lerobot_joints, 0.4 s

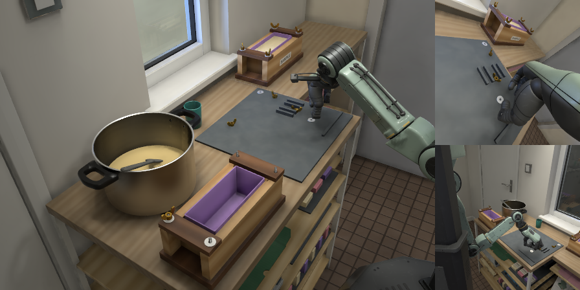R joints 59 4 117 -28 -95 41, 250 -450 40, -1 0 -100, -33 -95 0, 18, tips 22 30 129, 23 82 130, 8 52 90, -14 48 80. Torso joints 582. Base. Camera 757 498 703, -17 -78 -60, -97 24 -4
{"j1.pos": 59.4, "j2.pos": 4.3, "j3.pos": 117.0, "j4.pos": -27.7, "j5.pos": -94.6, "j6.pos": 40.6, "grip.pos": 15, "thumb_x.pos": 22.2, "thumb_y.pos": 30.4, "thumb_z.pos": 128.6, "index_x.pos": 23.0, "index_y.pos": 81.9, "index_z.pos": 130.4, "middle_x.pos": 8.0, "middle_y.pos": 52.4, "middle_z.pos": 89.6, "ring_x.pos": -13.5, "ring_y.pos": 48.5, "ring_z.pos": 79.7, "t1.pos": 582.5, "forward.pos": 0.0, "left.pos": 0.0, "turn_left.pos": 0.0}

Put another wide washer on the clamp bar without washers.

{"j1.pos": 59.3, "j2.pos": 2.7, "j3.pos": 113.5, "j4.pos": -27.7, "j5.pos": -90.2, "j6.pos": 43.0, "grip.pos": 16, "thumb_x.pos": 21.8, "thumb_y.pos": 29.7, "thumb_z.pos": 128.6, "index_x.pos": 23.2, "index_y.pos": 82.4, "index_z.pos": 130.9, "middle_x.pos": 7.2, "middle_y.pos": 52.4, "middle_z.pos": 89.8, "ring_x.pos": -13.5, "ring_y.pos": 47.7, "ring_z.pos": 79.7, "t1.pos": 582.5, "forward.pos": 0.0, "left.pos": 0.0, "turn_left.pos": 0.0}
